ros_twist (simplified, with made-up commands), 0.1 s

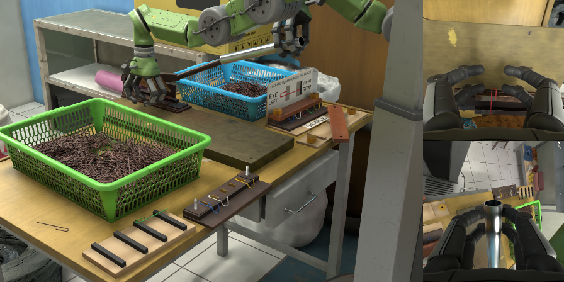R 225 145 276, -45 46 -77, -11 83 55, 0, tips 19 -9 147, 18 3 145, -18 6 146, -18 -5 146. L 616 375 55, -4 7 -100, 93 37 -1, 30, tips 18 23 131, 18 -22 131, -18 -22 131, -18 22 131. Base. Camera -819 983 621, 79 -46 -41, -51 -86 -1

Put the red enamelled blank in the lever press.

right_twist: {linear: {x: -0.012, y: 0.007, z: -0.044}, angular: {x: -0.09, y: -0.17, z: 0.00}}
right_gripper: {position: 0.000}
right_thumb: {thumb_x: 0.000, thumb_y: -0.015, thumb_z: 0.003}
right_index: {index_x: 0.000, index_y: 0.014, index_z: 0.002}
right_middle: {middle_x: 0.000, middle_y: 0.012, middle_z: 0.004}
right_ring: {ring_x: 0.000, ring_y: -0.020, ring_z: 0.005}
left_twist: {linear: {x: -0.104, y: -0.026, z: 0.152}, angular: {x: -0.05, y: -0.11, z: 1.02}}
left_gripper: {position: 0.042}
left_thumb: {thumb_x: 0.000, thumb_y: 0.000, thumb_z: 0.000}
left_index: {index_x: 0.000, index_y: 0.000, index_z: 0.000}
left_middle: {middle_x: 0.000, middle_y: 0.000, middle_z: 0.000}
left_ring: {ring_x: 0.000, ring_y: 0.000, ring_z: 0.000}
cmd_vel: {linear: {x: 0.000, y: 0.000}, angular: {z: 0.00}}
